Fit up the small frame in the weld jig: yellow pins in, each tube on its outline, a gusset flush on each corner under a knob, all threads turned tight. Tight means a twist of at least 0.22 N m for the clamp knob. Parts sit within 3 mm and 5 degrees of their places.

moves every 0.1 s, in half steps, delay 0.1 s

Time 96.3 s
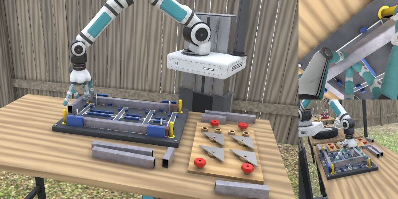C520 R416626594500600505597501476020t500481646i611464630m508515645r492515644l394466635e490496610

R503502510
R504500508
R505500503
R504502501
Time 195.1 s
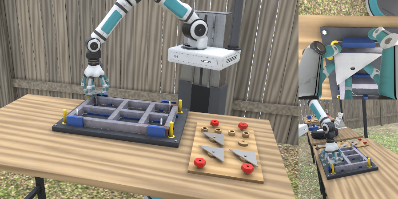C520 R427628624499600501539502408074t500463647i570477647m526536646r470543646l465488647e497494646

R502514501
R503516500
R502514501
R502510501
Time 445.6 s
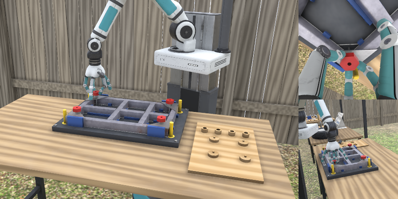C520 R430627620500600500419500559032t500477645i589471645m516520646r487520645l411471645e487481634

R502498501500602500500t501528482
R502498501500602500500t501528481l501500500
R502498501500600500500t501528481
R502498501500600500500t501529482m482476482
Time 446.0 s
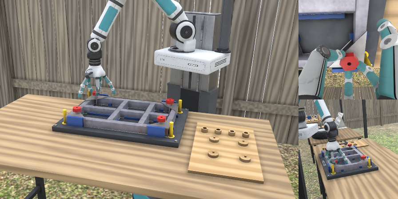C520 R429627620500600500483500599032t500476645i589471645m516520645r487519645l411471645e487481633

R502498501500602500500t501529482
R502498501500604500500t501529482
R502498501500604500500t501529481
R502498501501604498500t501529481r513481486
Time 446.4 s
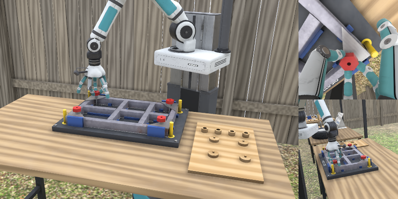C520 R429627619500600500558500582032t500476645i589471645m515520645r486519645l411471645e487481633

R502498501501598498500t501529481
R502498501500562500500t501529481
Rt501529481
Rt501527483i499500500m485477483r513482488
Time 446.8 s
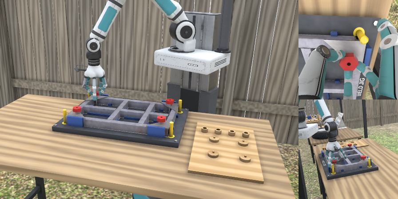C520 R429627619500600500593500538032t500476645i589471645m514520645r486519645l411471645e487481633

Rt501527483m485476483
Rt501523487m488480487r511485491
R502498504500496500500t500508496i501500500m495493496r504495497
R504498505500490500500t500499500m500501500r500501500
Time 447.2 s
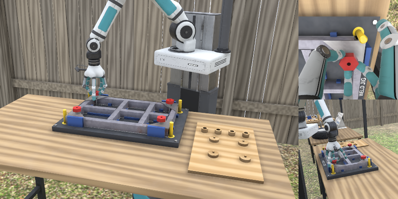C520 R429627620500600500592500540034t500475646i589471645m514521645r485519646l411471645e487481633

R504498505501478498500
R502500504501460498500m501500500r501501500
R503500502500432500500t500501499m502501500r500501500
R502498501500408500500t500498499m503502500r499502499
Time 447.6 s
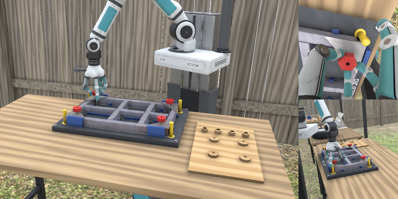C520 R429627620501600500575499566037t500473646i589471645m514522646r484520646l411471645e487481634

R502498501500396500500t500495500i508497496m505504500r497506500l492497496
R502498501500394500500t500494500i513496492r497507500l485495491
R502498501498394499500t500496501i516495490m502503501r497505501l484495490
R502498501498396499500i513496491r499502501l486496490
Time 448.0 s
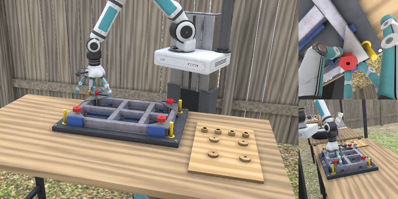C520 R429627620501600501505499600049t500468646i601468639m519526646r481526646l399467638e487481633

R502498501499398502500i510496492l491497493
R502498501499400502500i507497494l493498494
R502498501500400500500
R502498501500398500500i503499497
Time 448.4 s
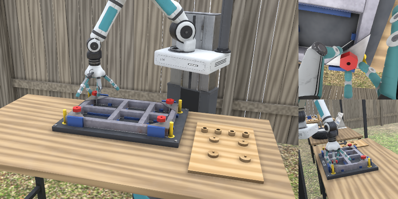C520 R429627620500600500434500575050t500467646i612463630m519527647r481527647l389464630e487481633

R502498501500398500500l498499499
R502498501500400500500
R502498501500400500500
R502498501500398500500
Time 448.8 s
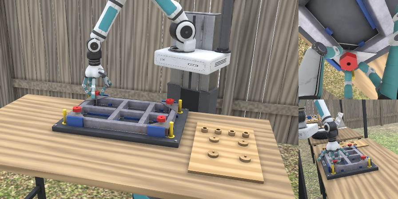C520 R429627620500600500400500508050t500467646i612463629m519527647r481527647l387463629e487481633

R502498501500398500500
R502498501500398500500
R502498501500398500500
R502498501500400500500
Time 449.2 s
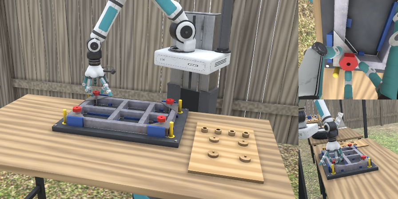C520 R429627620500600500424500435050t500467646i613463629m519527647r481527647l387463629e487481634

R502498501500400500500
R500498503500398500500
R502500501500398500500
R502500501500400500500
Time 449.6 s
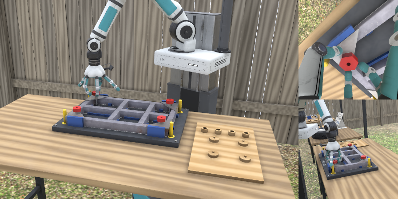C520 R429627620500600500491500400050t500467646i613463629m519527647r481527647l387463629e487481634

R502498501500400500500
R503498502500398500500
R503498502500398500500
R502498501500400500500
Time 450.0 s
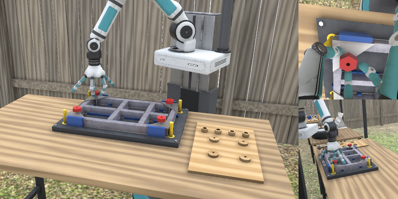C520 R429627620500600500563500422050t500467646i613463629m519527647r481527647l387463629e487481634

R502498501500400500500
R502498501500396500500
R502498501498394499500
R502498501498416499500
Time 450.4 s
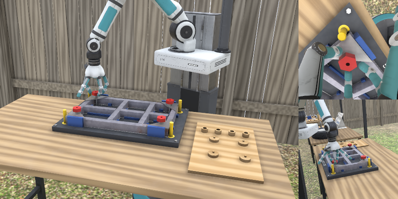C520 R429627620501600500599499490050t500467646i613463629m519527647r481527647l387463629e486481634

R502498501500458500500
hold
hold
Rt500501500m499499500r501499500
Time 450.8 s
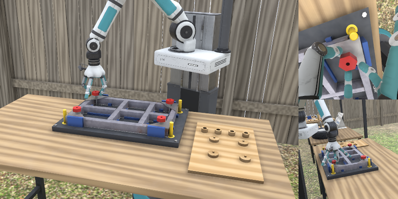C520 R429627620501600500600499508050t500467646i613463629m519527647r481527647l387463629e486482633

R503498502499502502500t500504500m497496500r503496500
R503498502499504502500t500507500m495493500r505493500
R502498501500508500500t500505500m497496500r503496500
R502498501500520500500t500504500m497496500r503495500
R502500501500536500500t500504500m498497500r500499500
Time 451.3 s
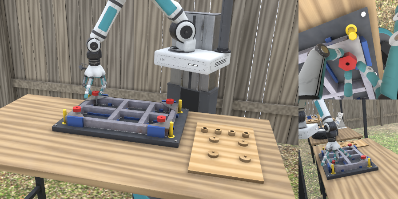C520 R429627620500600500600500503037t500473646i613463629m515521647r484522647l387463629e487481634

R502498501500564500500t500506497i499501501m497495497r503494497l501501501
R502498501500588500500t500517491i497501503m491487492r510485491l504502504
R502500501500600500500t500527482i494502505m485479485r515477484l506502505
R502498501500602500500t500529481i494502505m484479484r516475483l506502505
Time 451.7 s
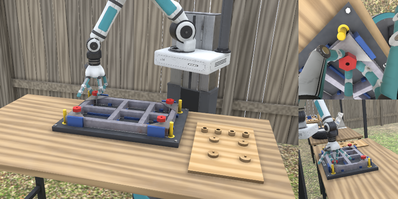C520 R429627620500600500587499451032t500476645i611464631m514519646r486521646l389464631e486481634

R500496503500602500500t500529481i494502505m484479484r516475483l506502505
R500496503500602500500i494502505l506502505
R500496503500602500500i494502504r515474482l506502505
R500496503502602501500i494502504l506502504
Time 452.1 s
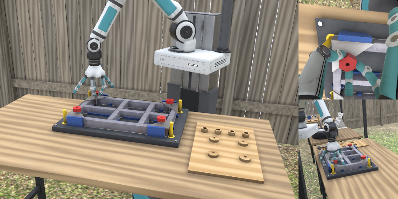C520 R429627620500600499528499404031t500477645i604466637m513518645r487521646l396466637e487481634

R500496503502602501500i494502504
R500496503500602500500i493502504
R499496504500602500500i493502504l504501502
R499496504500602500500i493502504l505502503
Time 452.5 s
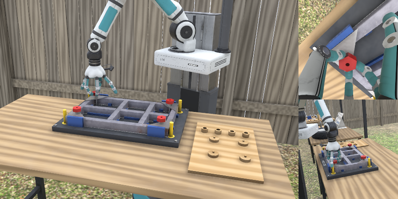C520 R429627620500600500444499417031t500477645i595469642m513518645r487521646l402468641e487481634

R502496504500602500500
R501496506500602500500i496501502m483479483r514473482l505501502
R501496506501602498500
R502496504501602498500
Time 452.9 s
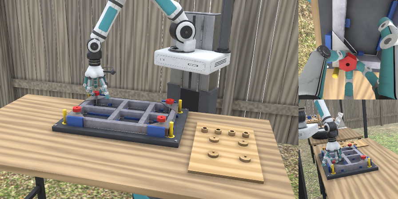C520 R429627619500600500402500480031t500477645i590471645m514518645r487521646l409470644e487481633

R504496505500602500500m483479484l502501501
R504496505500602500500
R504496505500602500500
R504496505500602500500
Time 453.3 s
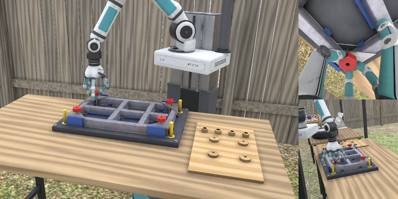C520 R429627619499600500411499546031t500477645i589471645m513518645r487521646l410471645e487481633

R504496505501602498500
R505496503501602498500
R505496503500602500500
R505496503500602500500
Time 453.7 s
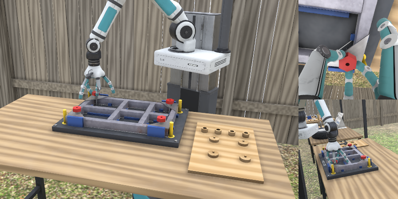C520 R429627620500600501469499595031t500477645i589471645m513518645r487521646l411471645e486482633

R505496503500602500500
R506496502500602500500
R506496502500602500500
R506496502500602500500
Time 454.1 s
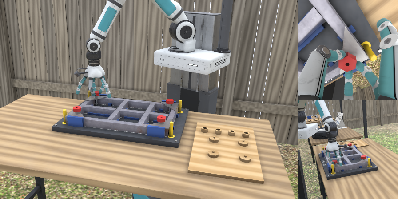C520 R429627620500600500545500589031t500477645i589471645m513518645r487521646l411471645e486482634

R504496501500602500500
R504496501500592500500
R504496501500554500500
R503496500500518500500
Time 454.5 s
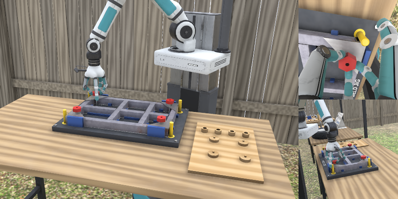C520 R429627620500600500592500540031t500477645i589471645m512518645r486520646l411471645e486482634

hold
Rm483480484r514473482
R503496500500498500500t500521488m488486490r511480489
R503496500500494500500t500506497m496495497r503494497
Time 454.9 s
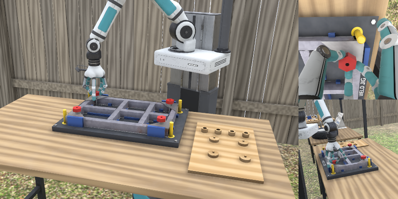C520 R429627620500600500593500537031t500477645i589471645m512518645r486520646l411471645e486482634

R503496500500488500500t500499500m501500500r501500500
R503498500500476500500m501500500r500501500
R503498500500458500500m501500500
R503498500500430500500t500500499m500500499r500501499
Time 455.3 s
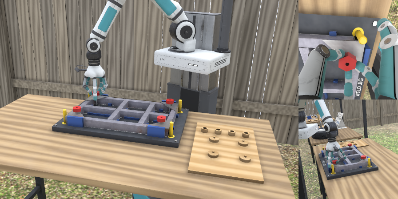C520 R429627620501600500587499549035t500474646i589471645m514520646r485522647l411471645e486482633

R503498500500404500500t500498499m502502499r498502499
R503498502500396500500t500494500i509497495m505506500r496505500l491497495
R503498502498398499500t500493501i515495491m506508501l485495491
R502498501498398499500t500493501i516495490m504505501l484495490
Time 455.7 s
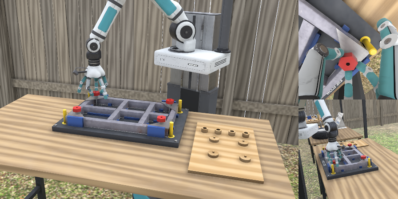C520 R429627620501600501525499597046t500468646i597468641m518525646r482526646l403469641e486482633

R502498501499398502500t500498501i514496490l486495490
R502498501499398502500t500501500i510497492r499500500l491497493
R502498501500398500500t500502500l494498495
R502498501500398500500
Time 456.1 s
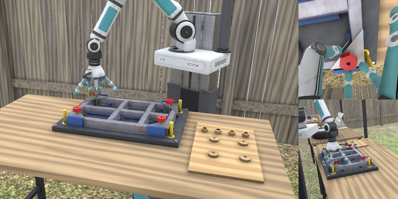C520 R429627620500600500459500591050t500466646i610464632m519527646r481527646l390464632e486481633

R502498501500400500500i502499498l498499498
R502498501500400500500
R502498501500398500500i501500499
R502498501500398500500
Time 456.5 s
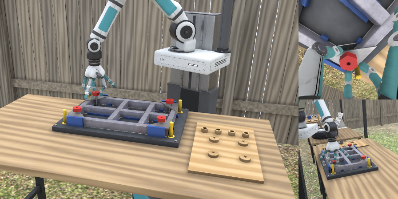C520 R429627620500600500407499536050t500467646i612463629m519527646r481527646l388463630e487481633

R502498501500398500500
R502498501500398500500
R502498501500400500500
R502498501500400500500
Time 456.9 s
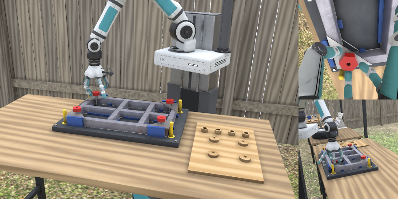C520 R429627620499600500408500460050t500467646i613463629m519527646r481527646l388463629e487481633

R502498501500398500500
R502498501500398500500
R503498502500398500500
R503498502500398500500
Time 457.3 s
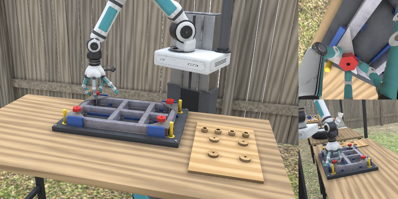C520 R429627620500600500462500407050t500467646i613463629m519527646r481527646l388463629e487481634

R502498501500398500500
R500498503500400500500
R502500501500400500500
R502500501500398500500
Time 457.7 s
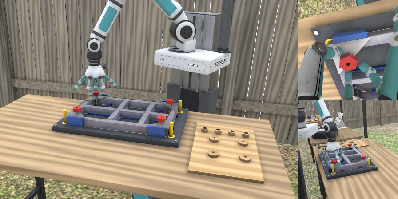C520 R429627620500600500537500407050t500467646i613463629m519527646r481527646l388463629e486481634

R502498501500398500500
R502498501500398500500
R502498501500398500500
R502498501500400500500
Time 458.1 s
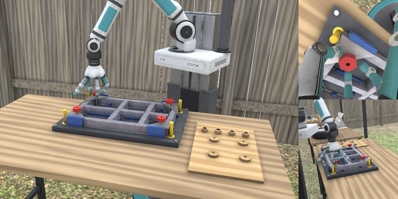C520 R429627620500600500592500461050t500467646i613463629m519527646r481527646l388463629e486482633

R502498501498416499500
R503498502498454499500
hold
R502498501
